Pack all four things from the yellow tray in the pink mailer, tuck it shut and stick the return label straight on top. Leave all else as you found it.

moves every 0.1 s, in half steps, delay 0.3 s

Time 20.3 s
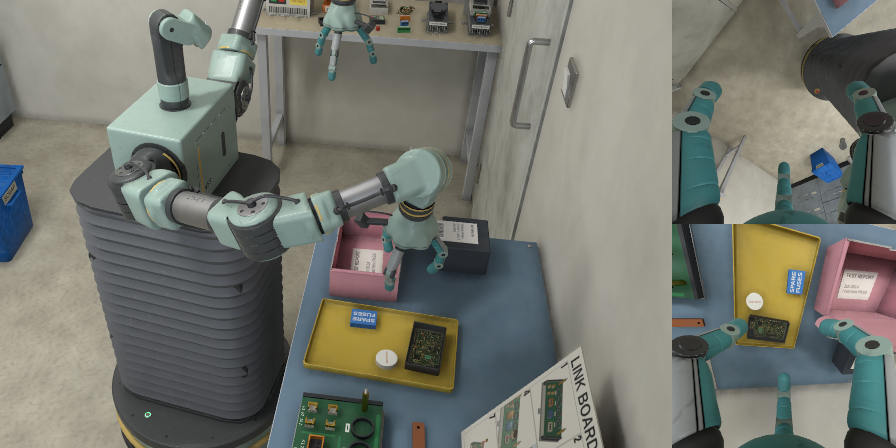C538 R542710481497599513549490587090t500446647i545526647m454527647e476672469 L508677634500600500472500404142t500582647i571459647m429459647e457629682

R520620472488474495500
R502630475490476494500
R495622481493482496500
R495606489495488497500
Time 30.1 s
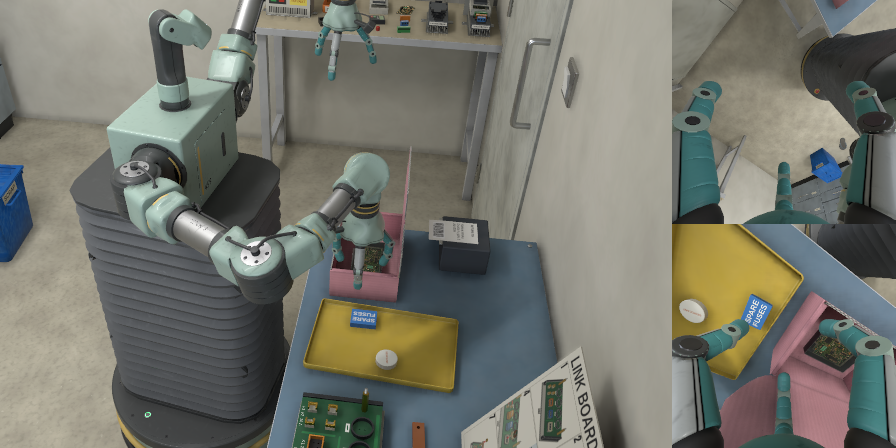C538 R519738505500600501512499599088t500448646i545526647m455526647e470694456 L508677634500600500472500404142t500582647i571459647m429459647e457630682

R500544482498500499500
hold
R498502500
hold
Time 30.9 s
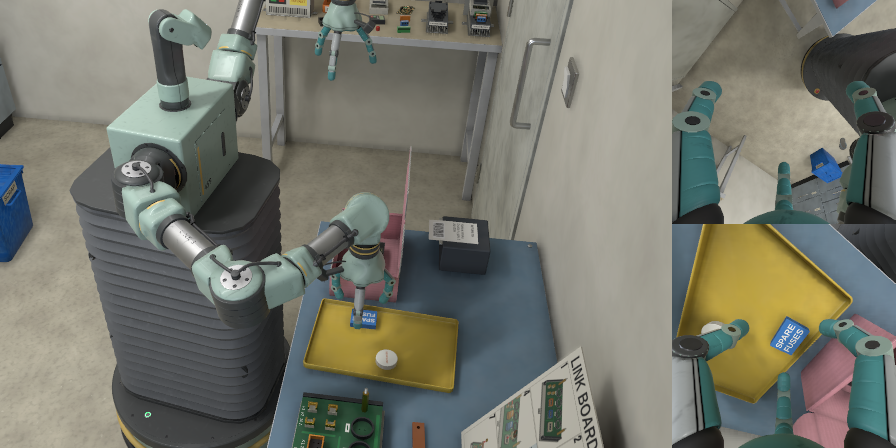C538 R519748494500600500512500599088t500448646i545526647m455526647e464700451 L508677634500600500472500404142t500582647i571459647m429459647e457630682

R499546504
R499542502
R498534500
R498522500
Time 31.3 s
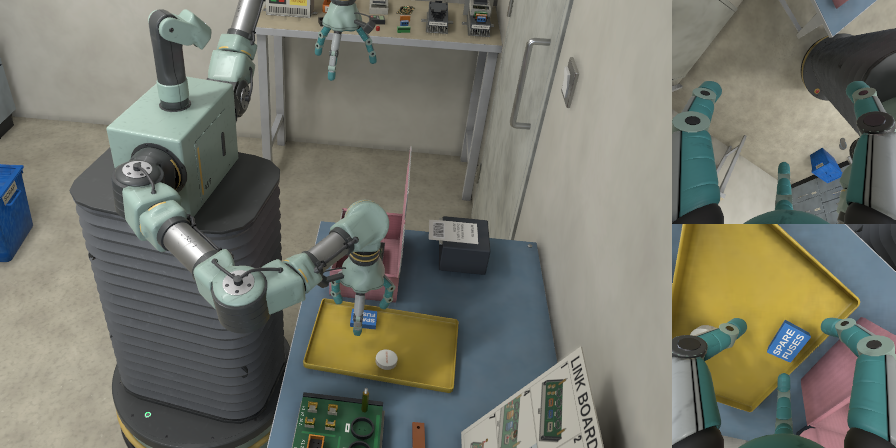C538 R519756495500600500512500599093t500445646i548527647m453527647e464705451 L508677634500600500472500404142t500582647i571459647m429459647e457630682

hold
hold
hold
Rt500505500i496498500m504498500
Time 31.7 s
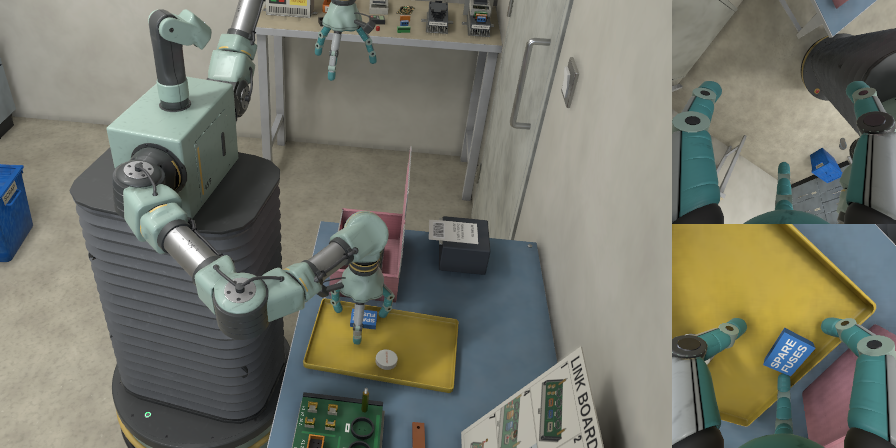C538 R520760495500600500512500599093t500445646i548527647m453527647e464708451 L508677634500600500472500404142t500582647i571459647m429459647e457630682

Rt500513500i490494500m510494500
Ri490494500m510494500
Rt500512500i490494500m510494500
Rt500511500i489494500m510494500
Rt500511500i489494500m511494500
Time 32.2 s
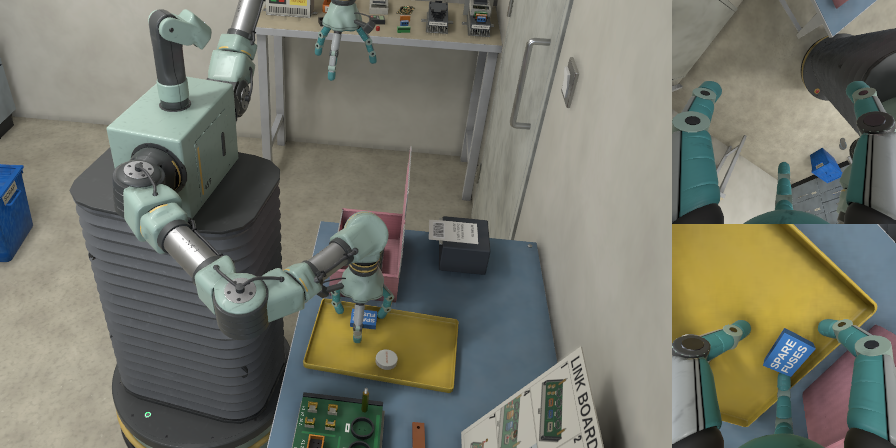C538 R520760495500600500512500599076t500455646i541523647m460523647e464708451 L508677634500600500472500404142t500582647i571459647m429459647e457630682

Rt500511500i489494500m511494500
Rt500512500i500501499m500501499
Rt500511500i501502499m499502499
R498500499t500512500
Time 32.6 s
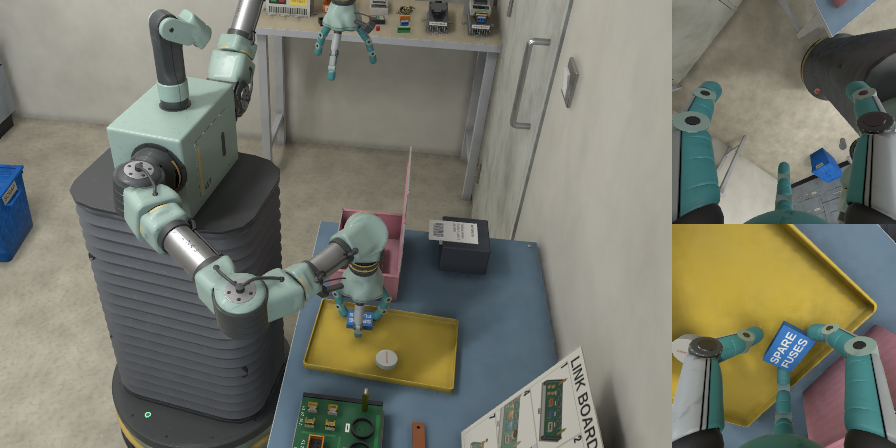C538 R520760495500600500512500599056t500468646i534518647m467518648e464708451 L508677634500600500472500404142t500582647i571459647m429459647e457630682

Rt500504500i497500499m503499499
Rt500500499i492496499m508496499
R498494500t500499498i489494498m511494498
R498470500i491495498m509496498
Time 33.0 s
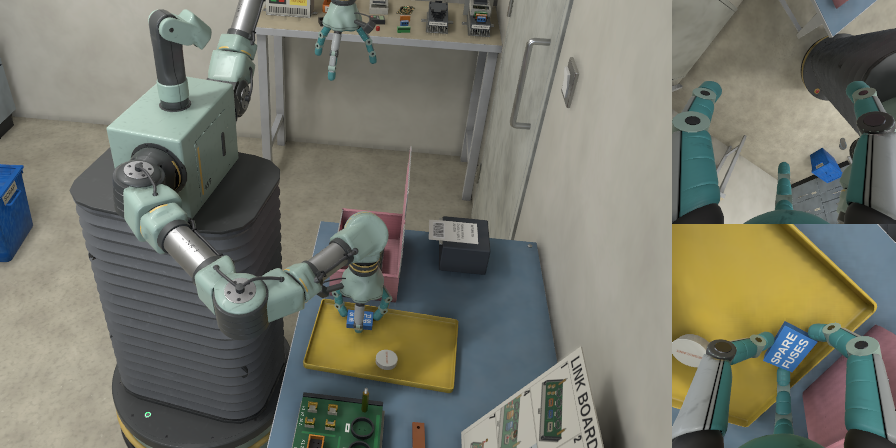C538 R520760495500600500512500599050t500481647i535520647m465519647e464708451 L508677634500600500472500404142t500582647i571459647m429459647e457630682

R499440502i492497498
R497406513t500502499i492499498
R495390530
R496404565
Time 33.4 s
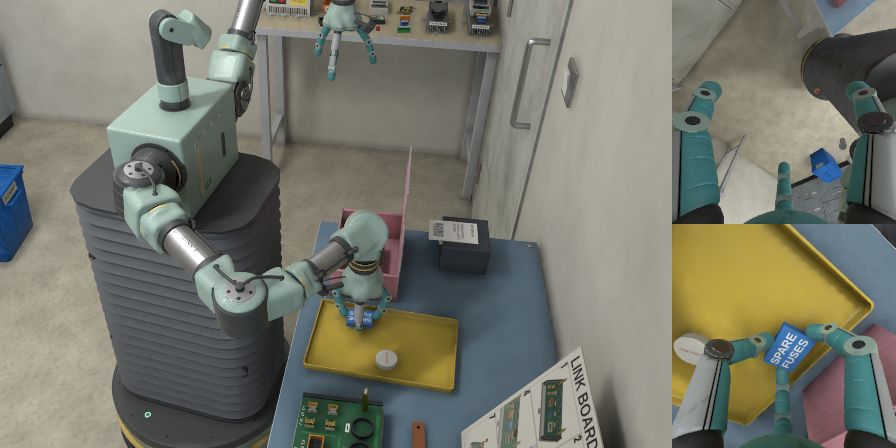C538 R520756495500600500512500599048t500478645i533517646m467517646e464705451 L508677634500600500472500404142t500582647i571459647m429459647e457630682

R494432598
R494456623i492498499
R494466631t500501500
R494468631
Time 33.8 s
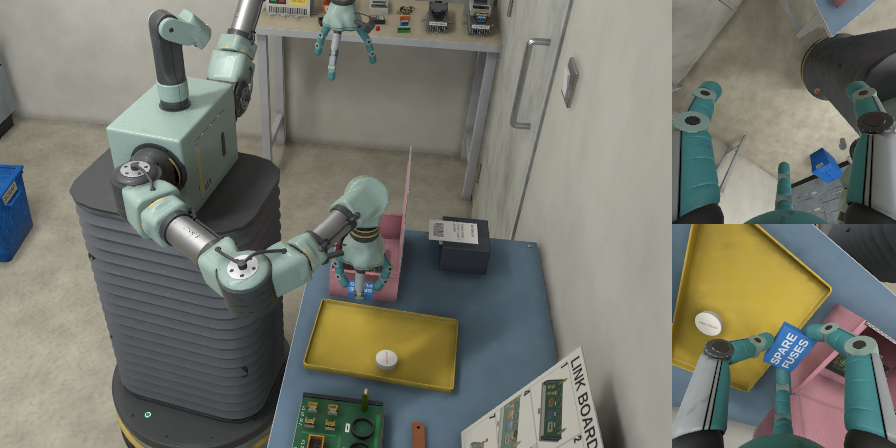C538 R519740504500600500512500599048t500479645i533517646m467517646e470695456 L507677634500600500472500404142t500582647i571459647m429459647e457629682

R492470632
R492472632500502500500e560496599
R495478627
R501504597
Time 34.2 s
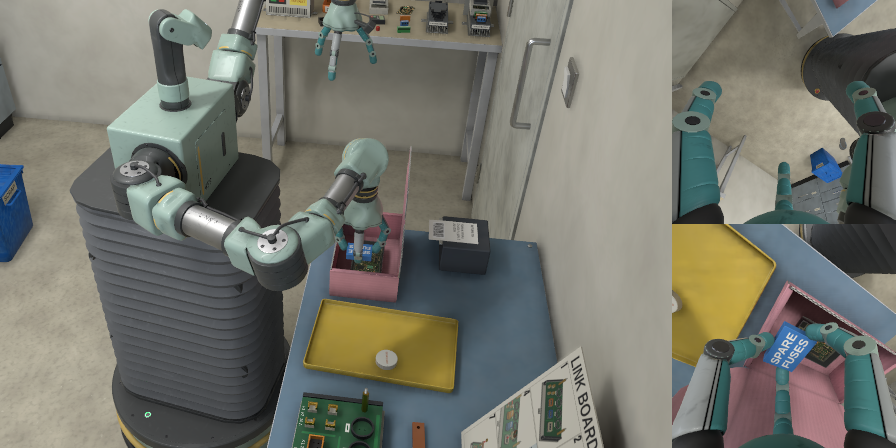C538 R519735528500600500512500599048t500478645i533517647m467517646e482692471 L508677634500600500472500404142t500582647i571459647m429459647e457629682

R509530562
R508534525
R504518507
hold
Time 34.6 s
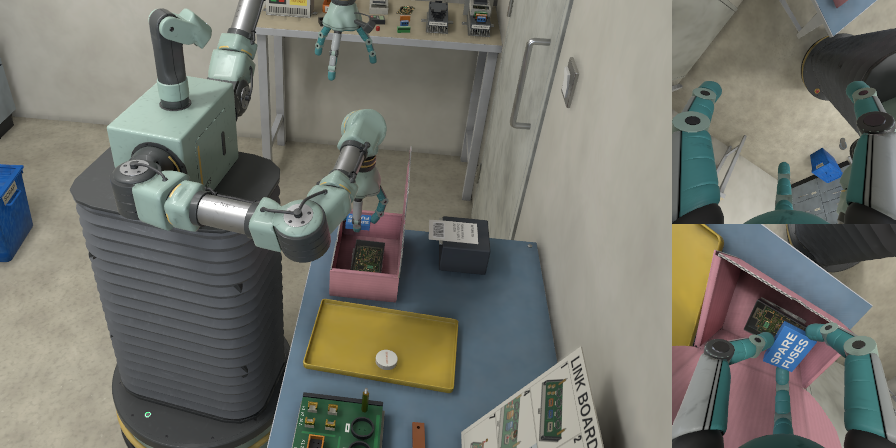C538 R519735547500600499513501599048t500478645i533517647m467517646e490693486 L508677635500600500472500404142t500582647i571459647m429459647e457629682

hold
hold
R504516499i491498498
R512534497
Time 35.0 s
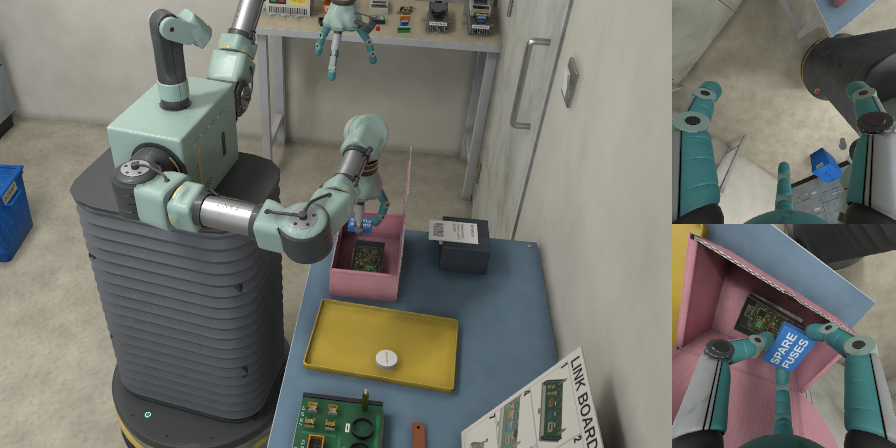C538 R520737548500600500513500599048t500478645i533517647m467517646e490695487 L508677634500600500472500404142t500582647i571459647m429459647e457629682

R517552496
R520556497502498500500
R514556499
R506550499
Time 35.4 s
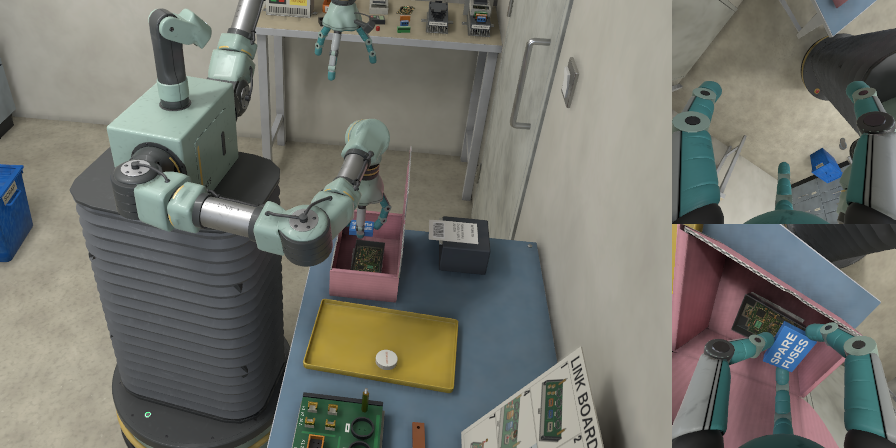C538 R522742548500600500513500599048t500478645i533517647m467517646e490698487 L508677634500600500472500404142t500582647i571459647m429459647e457629682

R500538498
R498528499
R498514499
hold
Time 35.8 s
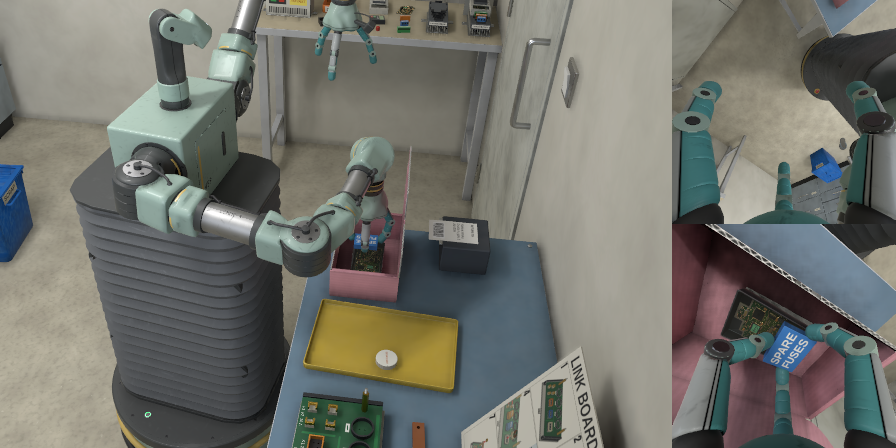C538 R524752548500600500512500599048t500478645i533517646m467517646e490705487 L508677634500600500472500404142t500582647i571459647m429459647e457629682

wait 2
Rt500501500i496499499m504499499
Rt500501500i500500501m501500500
Rt500498500i501501500m499501500
Rt500497500i502502500m498501500
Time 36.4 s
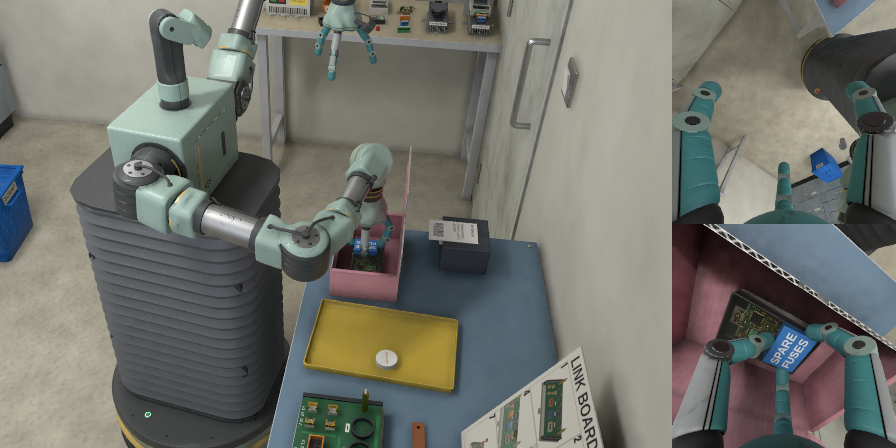C538 R524754548500600500512500599048t500478646i533517646m467517646e490707487 L508677634500600500472500404142t500582647i571459647m429459647e457629682

Rt500495500i503502500m497502500
Rt500487501i507505500m493505500
Rt500482501i508506500m492506500
Rt500484501i504504500m495505500
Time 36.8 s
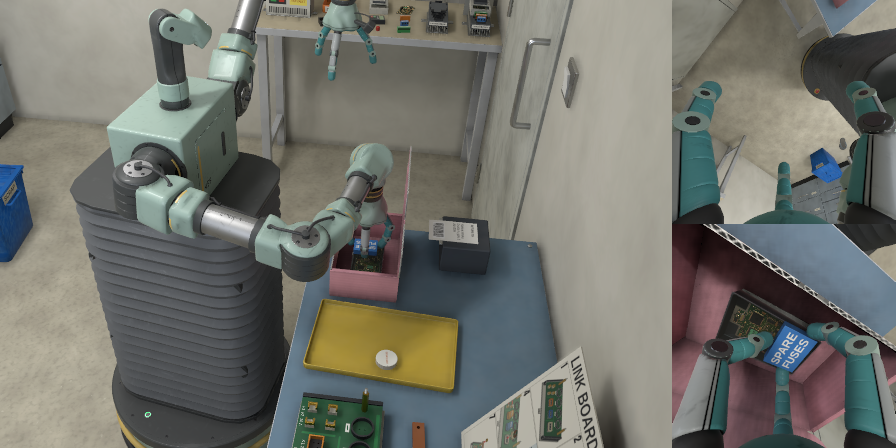C538 R524754548500600500512500599053t500475646i536518647m465518647e490707487 L508677634500600500472500404142t500582647i571459647m429459647e457629682

Ri500501500m500502500
Rt500496500i496499500m504499500
R496484499
R495456497
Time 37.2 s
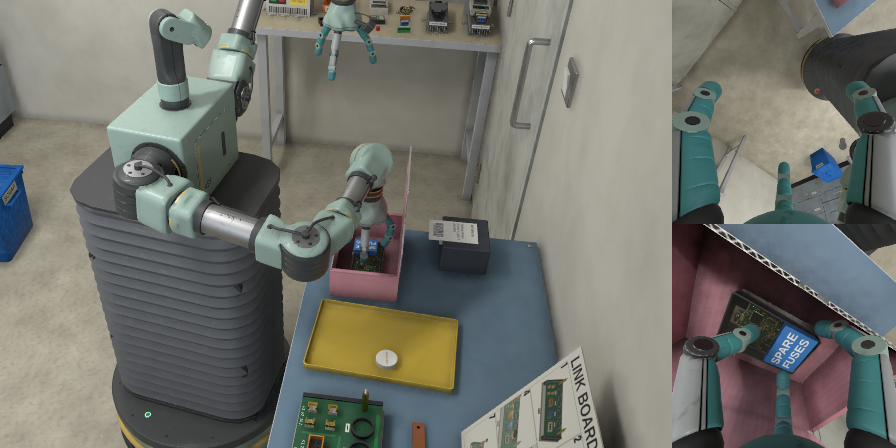C538 R524754548500600500512500599076t500458647i541523647m458523647e490707487 L508677634500600500472500404142t500582647i571459647m429459647e457629682

R487424499m501500500
R475396498
R467394482500496500500
R465404449498486500500
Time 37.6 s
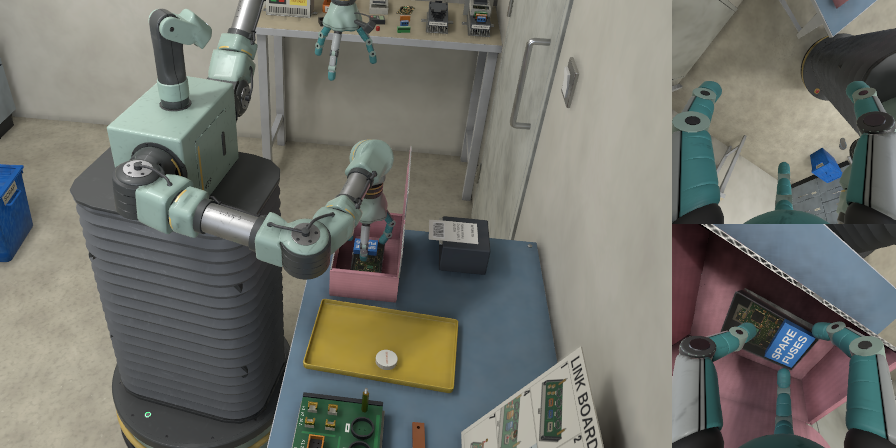C538 R524748548500600500512499599072t500456647i538522647m462522647e490702487 L508677634500600500472500404142t500582647i571459647m429459647e457629682

R471432410498474500500
R479462384500466500500
R487484367500462500500e440486401
R491494364500460500500
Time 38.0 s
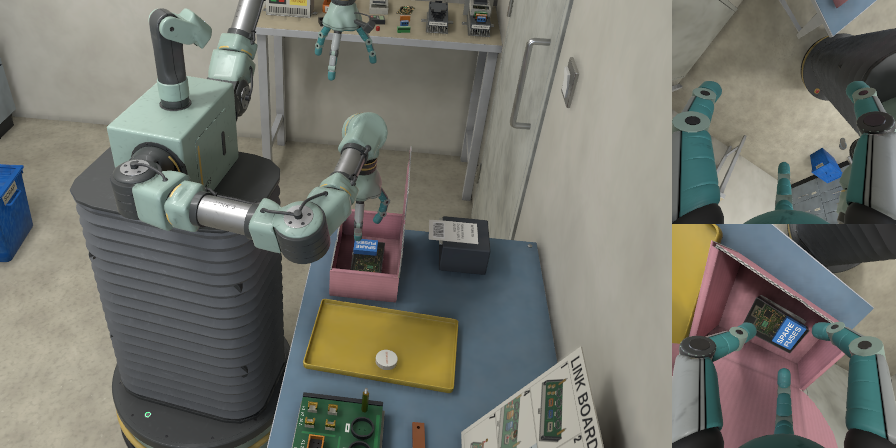C538 R518731541500600500505500600072t500456647i538522647m462522647e487690480 L508677634500600500472500404142t500582647i571459647m429459647e457629682

R497496365500460500500
R503500365500460500500
R514508367498460500500
R525514368498458500500
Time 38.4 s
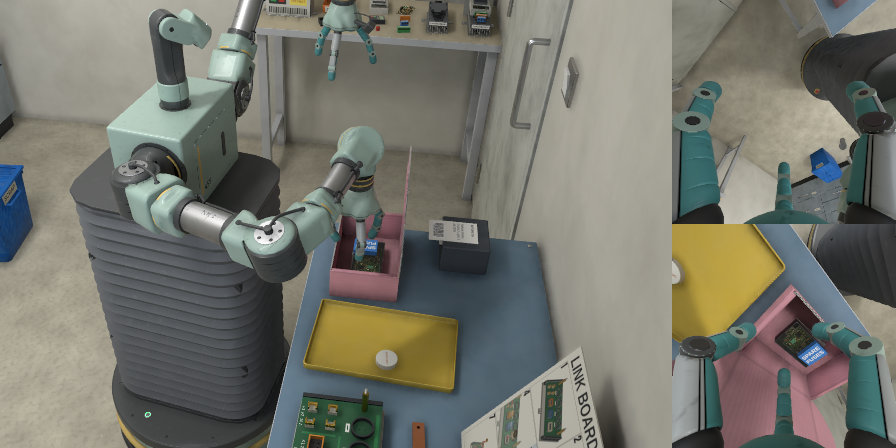C538 R517730517501600500481500598072t500456647i538522647m462522647e475687462 L508677634500600500472500404142t500582647i571459647m429459647e457629682

R538522373500458500500
R550528378500460500500
R556536385500460498500
R557544391498462499500
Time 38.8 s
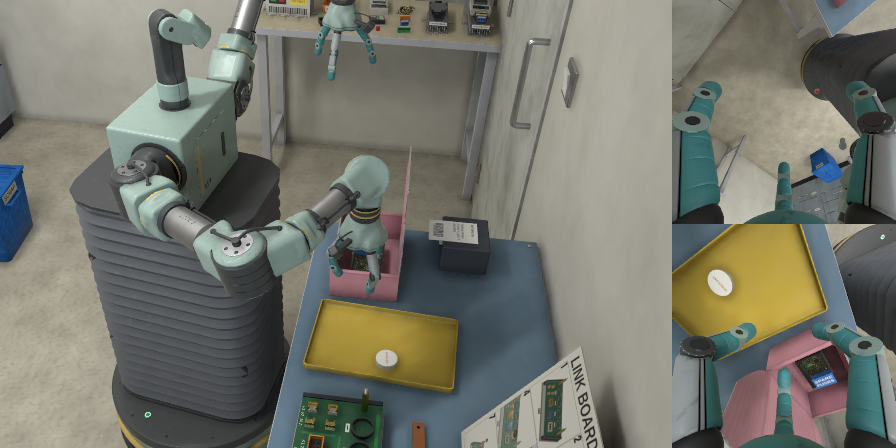C538 R520732493500600500457500590072t500456647i538522647m462522647e465685452 L508677634500600500472500404142t500582647i571459647m429459647e457629682

R548556410498468499500
R531566441498480499500
R514560472500488498500
R504536493
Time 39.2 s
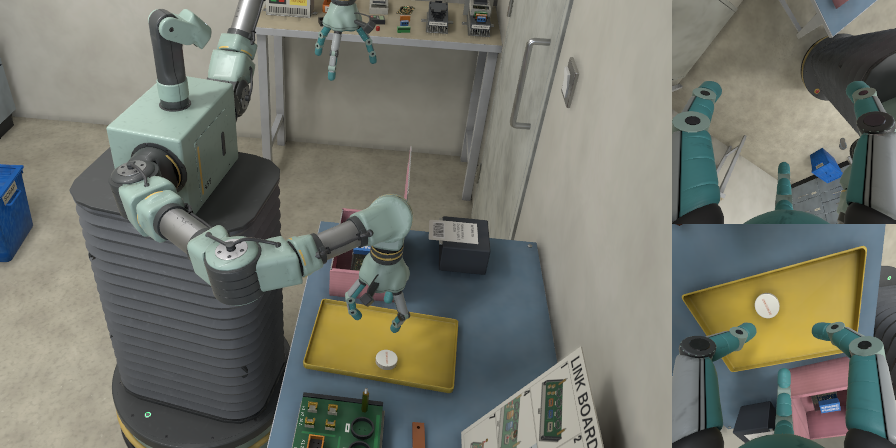C538 R530740474500600500438499578072t500456647i538522647m462522647e464687451 L508677634500600500472500404142t500582647i571459647m429459647e457629682

hold
hold
hold
hold
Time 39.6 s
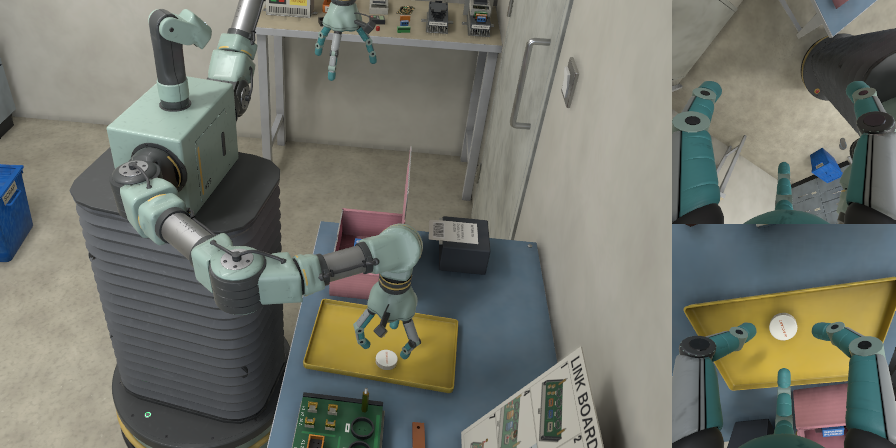C538 R533748470500600500433500575072t500456647i538522647m462522647e464692451 L508677634500600500472500404142t500582647i571459647m429459647e457629682

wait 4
R496516499t500505500i495497500m504497500
R497534497
R497548497499502502500t500505500m504497500
R497548497t500501500i499499500m501500500
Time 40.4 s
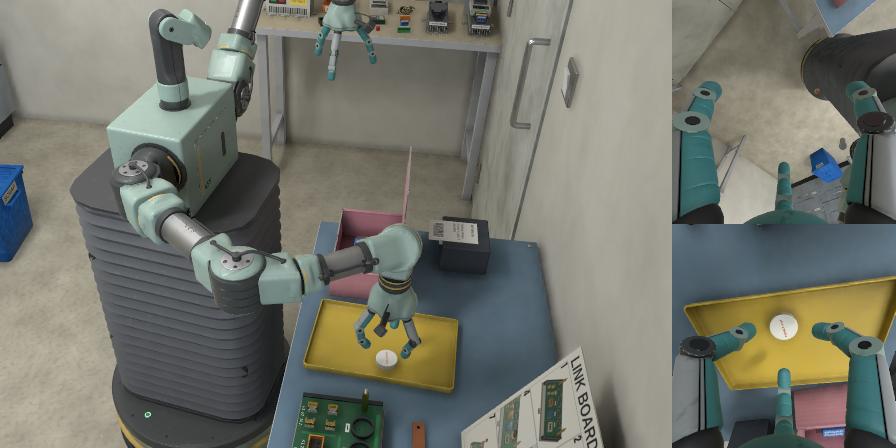C538 R533748470501600500434500575072t500456647i538522647m462522647e464692451 L508677634500600500472500404142t500582647i571459647m429459647e457629682

R498544499t500505499i495497499m505497499
R498536499t500502500i498499500m503499500
R498522500t500504499i496497499m504498499
Rt500500501i501500500m501500500
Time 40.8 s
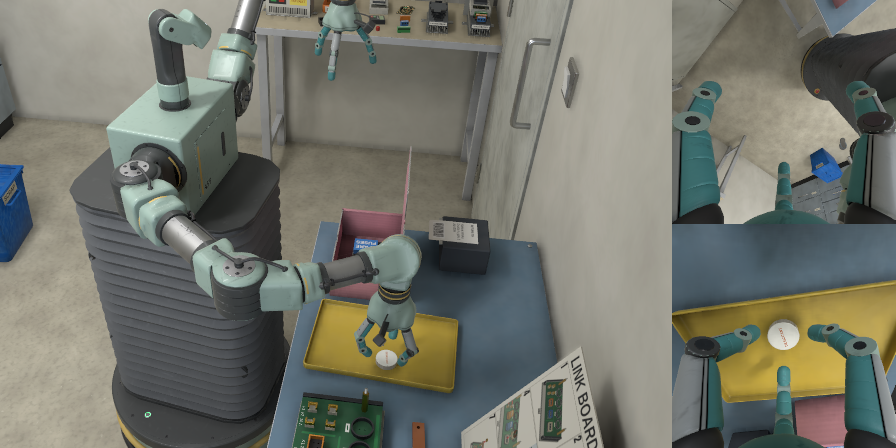C538 R532757470499600500434500575062t500461647i534519647m466520647e465697451 L508677634500600500472500404142t500582647i571459647m429459647e457629682

Rt500499500i501500500
Rt500499500i501501500
Rm499500501
Rt500505500i496498500m503498500
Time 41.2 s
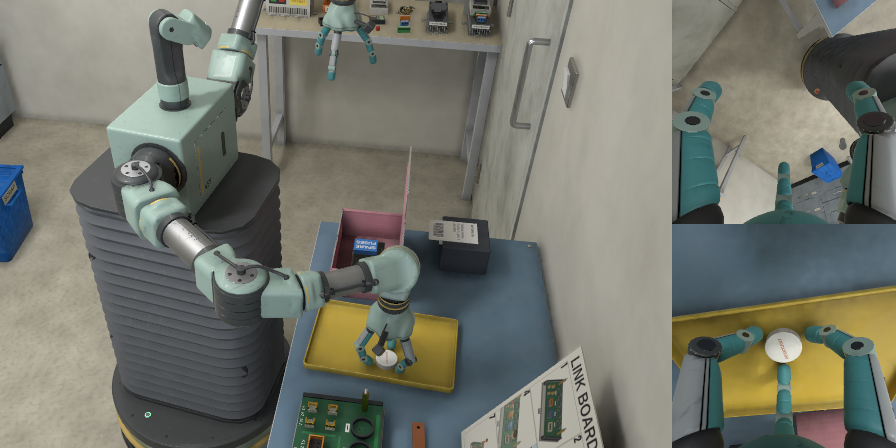C538 R532761470499600500434500575056t500464647i531518646m469518646e465699451 L508677634500600500472500404142t500582647i571459647m429459647e457629682

Rt500512500i490494500m510494500
Ri490494500m510494500
Rt500502499i496498499m504498499
Rt500504498i493496497m507496497
hold
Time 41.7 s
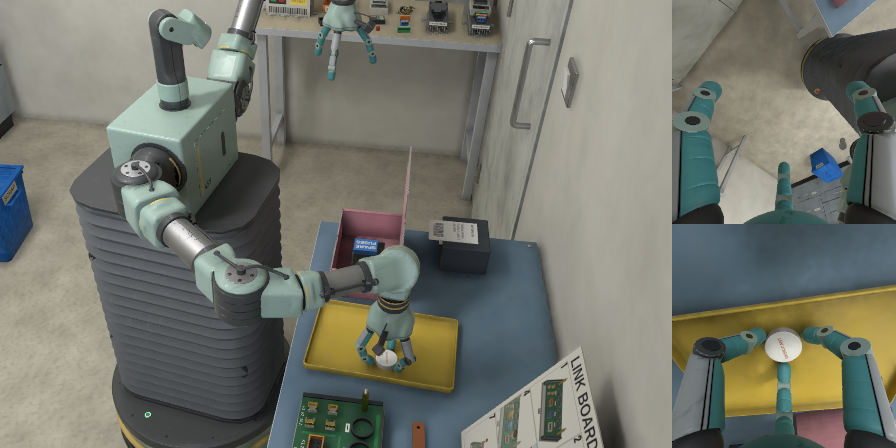C538 R532761470499600500434500575041t500472647i525514647m475514647e465699451 L508677634500600500472500404142t500582647i571459647m429459647e457629682

R498492499t500506499m507496498
R498468500501498498500
R496440501
R491406506501502498500
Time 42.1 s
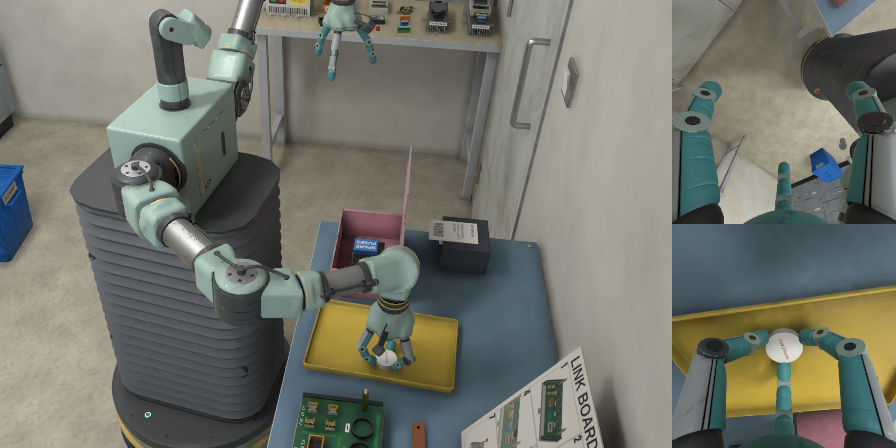C538 R532761470499600500434500575039t500473646i524513646m476514646e465699451 L508677634500600500472500404142t500582647i571459647m429459647e457629682

R481388515500508500500
R460390537500518500500
R439406561500528500500
R428428582500536500500
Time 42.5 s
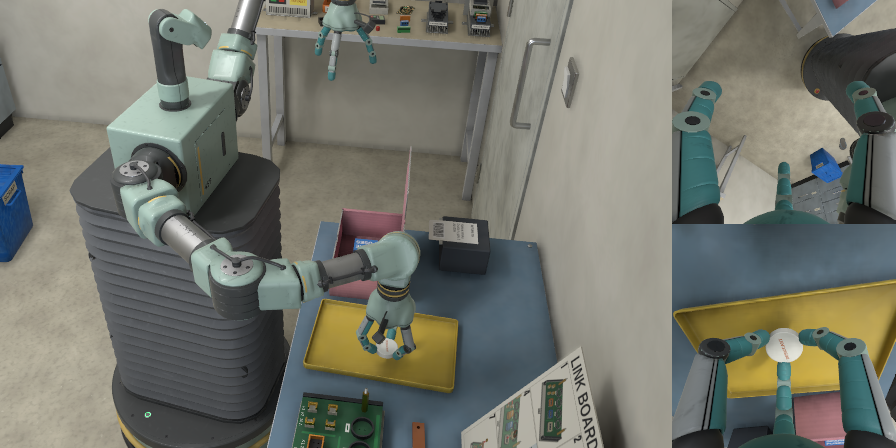C538 R531747470501600500435500576039t500473646i524514646m476514646e463691450 L508677634500600500472500404142t500582647i571459647m429459647e457629682

R429442596500540502500
R445458611500542502500
R465472622500544502500e547508538
R483488630500544502500e563518552
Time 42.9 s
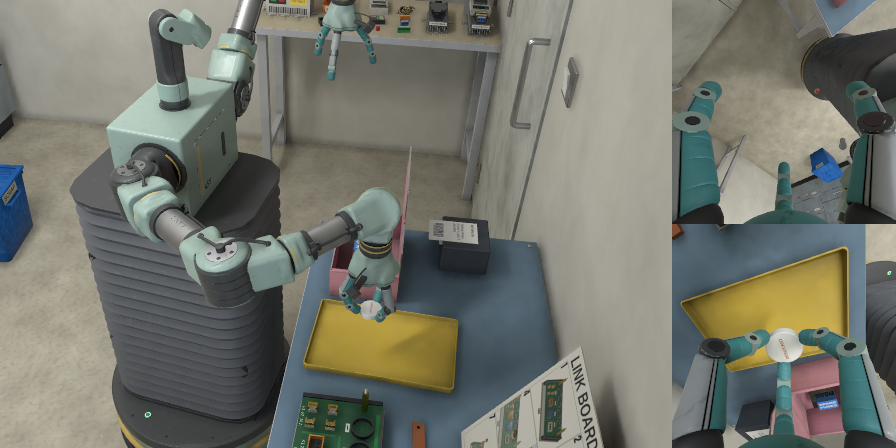C538 R520733483501600500451501587039t500473646i524514646m476514646e460684448 L507677634500600500472500404142t500582647i571459647m429459647e457629682

R494496633502542501500
R498500634502540500500
R500502634502540500500
R500504632500540500500
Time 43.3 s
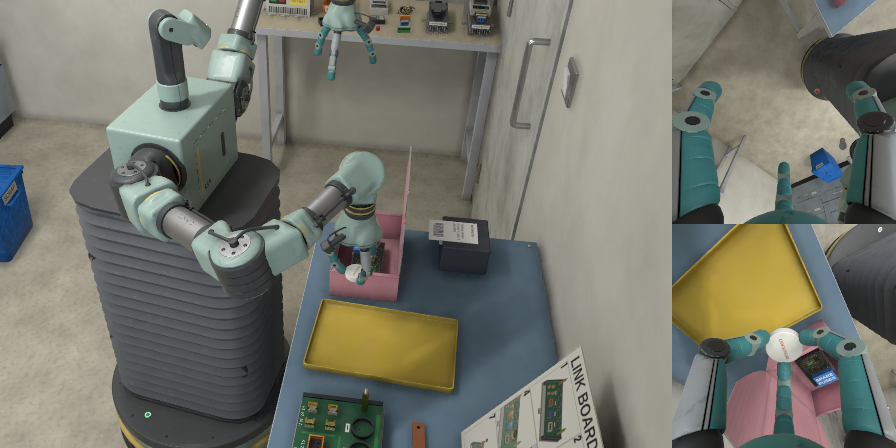C538 R516730506500600500476500597039t500473646i524514646m476514646e469686456 L508677634500600500472500404142t500582647i571459647m429459647e457629682

R502510625500538500500
R507530595502530500500
R512546557502520500500
R510540522
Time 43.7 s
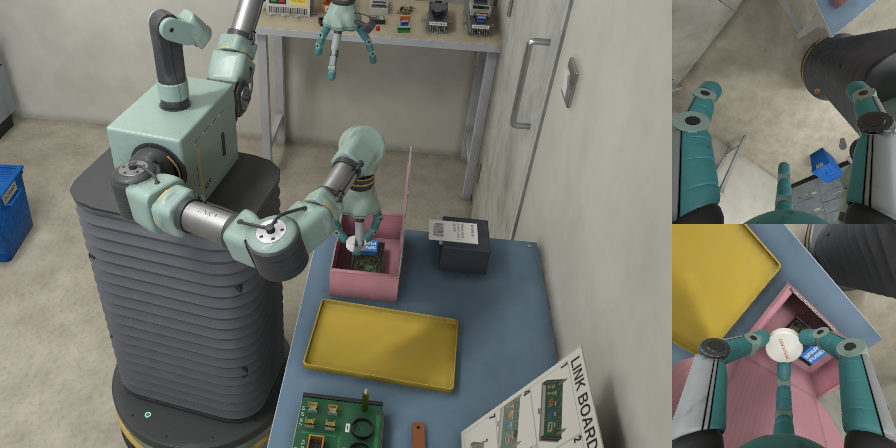C538 R517731529500600499500501600039t500473646i524514646m476514646e482689472 L508677634500600500472500404142t500582647i571459647m429459647e457629682

hold
hold
hold
hold
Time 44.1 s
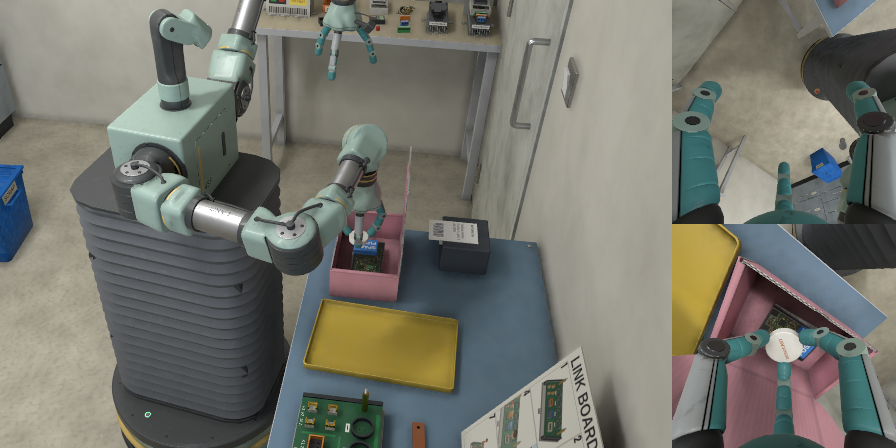C538 R519737537500600500509500600039t500473646i524514646m476514646e486694477 L508677634500600500472500404142t500582647i571459647m429459647e457629682

R506514499
R514532497
R519550495
R519556495
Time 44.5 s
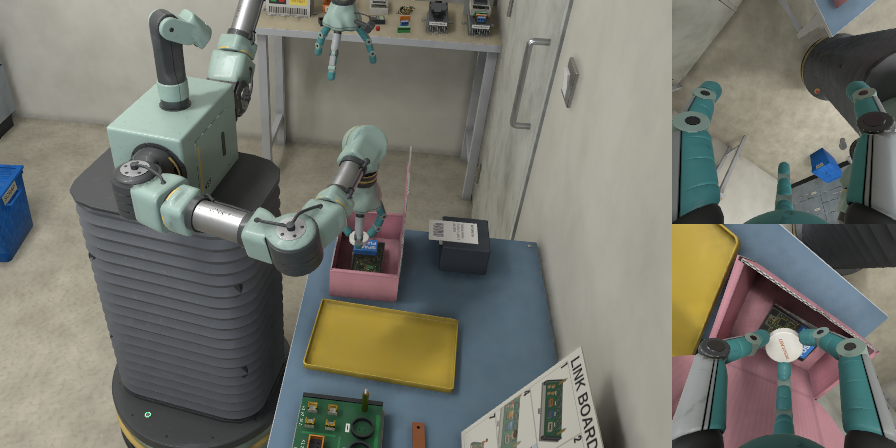C538 R520738537500600500509500600039t500473646i524514646m476514646e486695477 L508677634500600500472500404142t500582647i571459647m429459647e457629682

R514556497
R506552499
R500540498
R498528499
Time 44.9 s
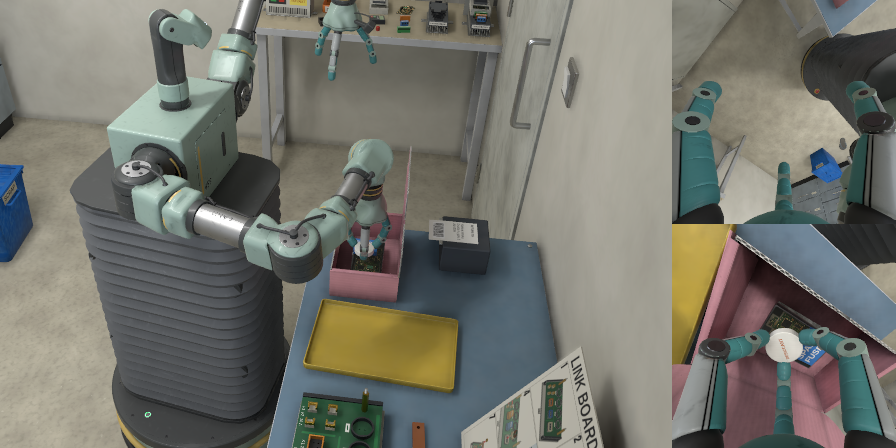C538 R523748536500600500508500600039t500473646i524514646m476514646e486701478 L508677634500600500472500404142t500582647i571459647m429459647e457629682

R498514499t500505498i495496499m506496498
hold
hold
hold
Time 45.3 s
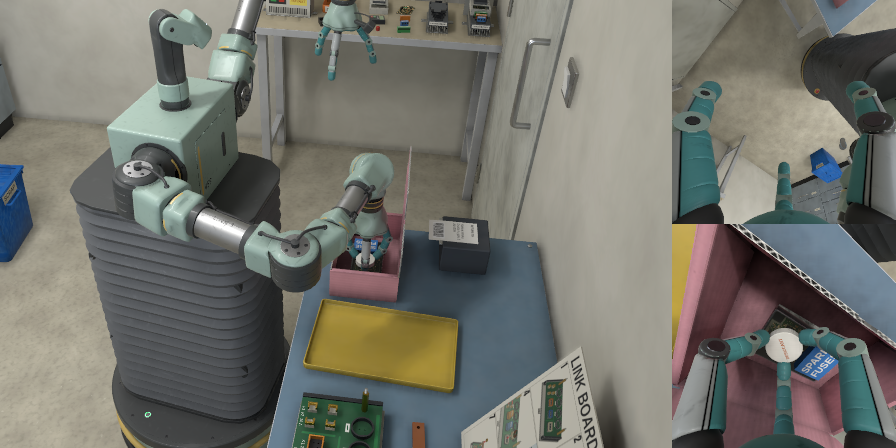C538 R524754536500600500508500600039t500473646i524514646m476514646e486705478 L508677634500600500472500404142t500582647i571459647m429459647e457629682

hold
hold
hold
R497498497
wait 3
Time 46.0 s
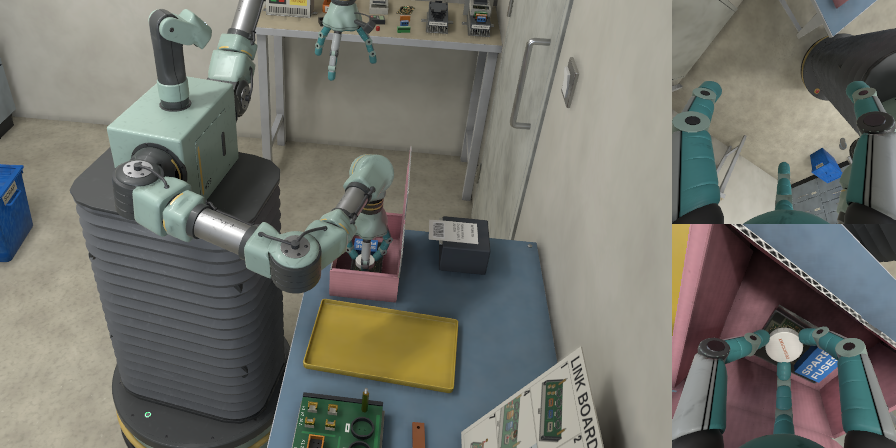C538 R524754536500600500508500600039t500473646i525513647m476514646e486705478 L508677634500600500472500404142t500582647i571459647m429459647e457629682

Rt500504499i495498499m504497499
Rt500501500i498499500m501499500
Rt500499500i501500500m499500500
Rt500498500i502501500m498501500
Rt500497500i503502500m497502500
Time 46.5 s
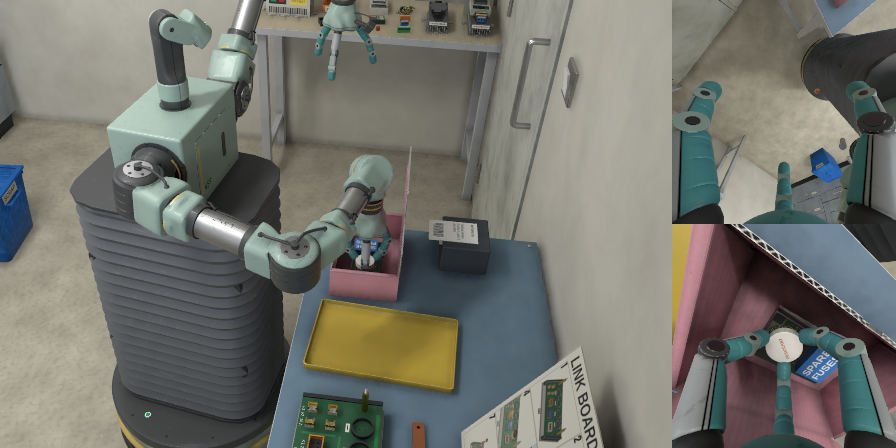C538 R524754536500600500508500600040t500473646i525514647m476514646e486705478 L508677634500600500472500404142t500582647i571459647m429459647e457629682

Rt500497500i503502500
hold
Ri502501500
R498494499
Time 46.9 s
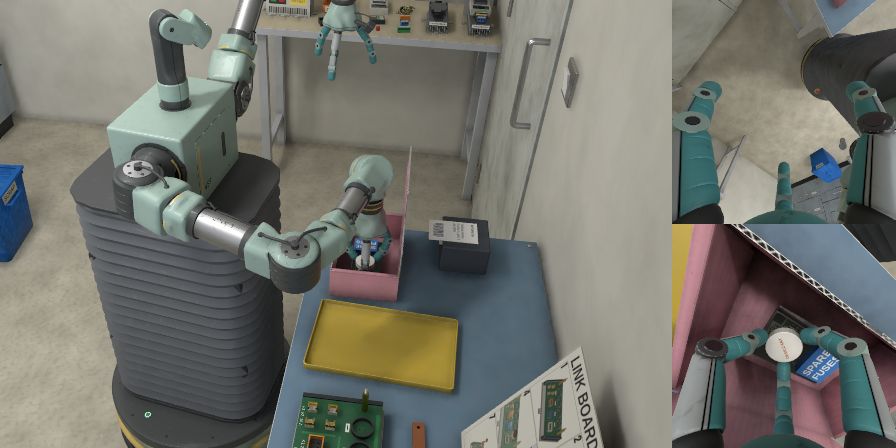C538 R524754536500600500508500600046t500469647i527515647m473515647e486705478 L508677634500600500472500404142t500582647i571459647m429459647e457629682

R496478499
R494458500
R488436501t500499500
R480422503m499501500
R472410503
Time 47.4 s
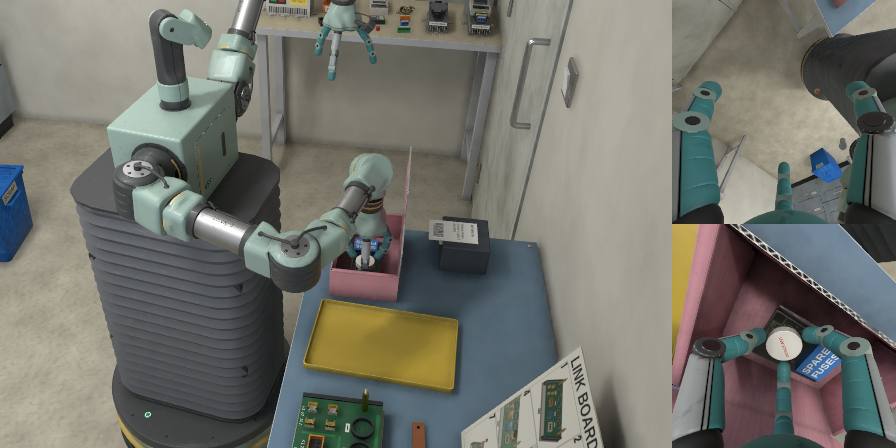C538 R523751536500600500508500600048t500468647i529516647m472516647e486703478 L508677634500600500472500404142t500582647i571459647m429459647e457629682

R466410502i500501500
R467420502e498454500
R473438500
R484462500
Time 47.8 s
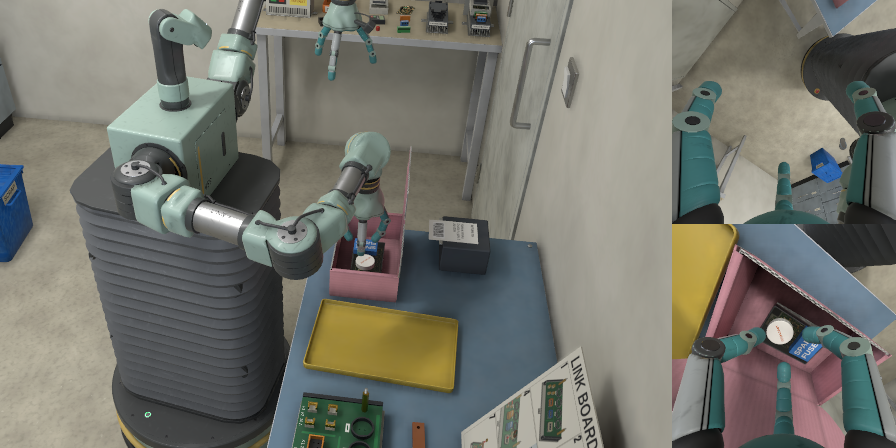C538 R519737537501600500508500600049t500467647i529516647m472516647e486693477 L508677634500600500472500404142t500582647i571459647m429459647e457629682

hold
hold
hold
B499500501
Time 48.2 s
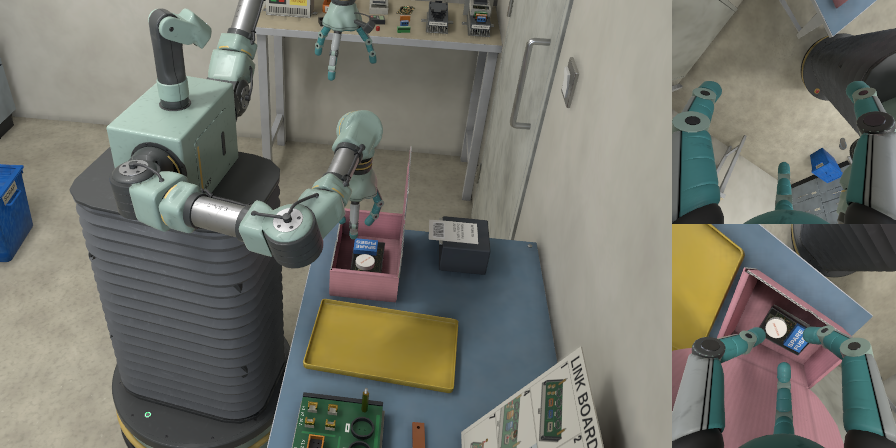C538 R516729537500600500508500600050t500467647i529517647m471517647e485689477 L508677634500600500472500404142t500582647i571459647m429459647e457629682

B491497508
B477493520
B462488532
B453484539
B452483541
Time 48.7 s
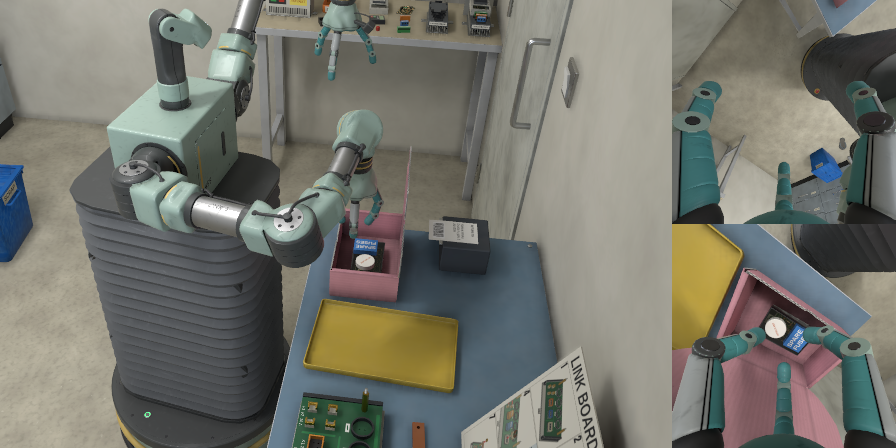C538 R516729539500600500507500600050t500467647i529517647m471517647e484689479 L506678636499600500474500404142t500582647i571459647m429459647e450629684

R497498497500500500500 B458486536
B471491525
B488496511
hold
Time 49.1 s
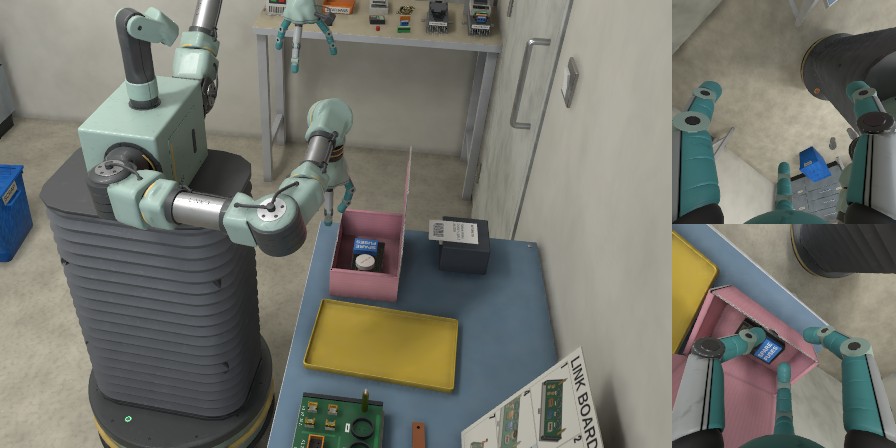C538 R496728549501600500496500600050t500467647i529517647m471517647e474689486 L475677645501600500484500401142t500582647i571459647m429459647e417629686

hold
hold
hold
hold
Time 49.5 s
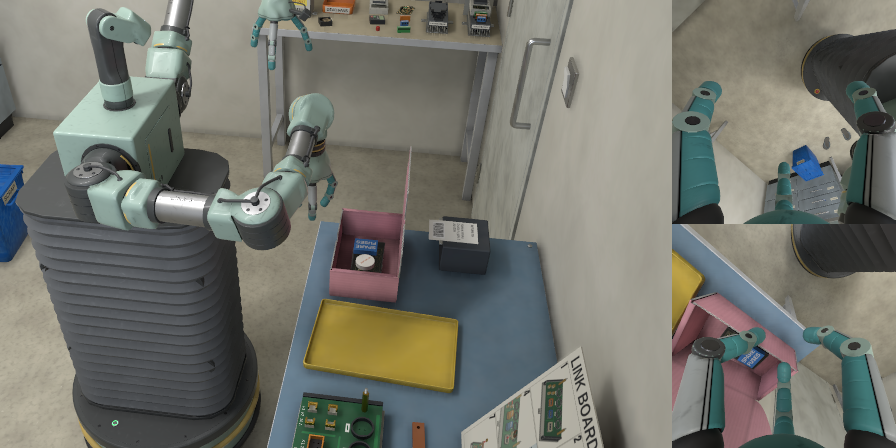C538 R494729552500600500493500600050t500467647i529517647m471517647e473689488 L470678646500600500488500401142t500582647i571459647m429459647e413629686

hold
hold
hold
hold
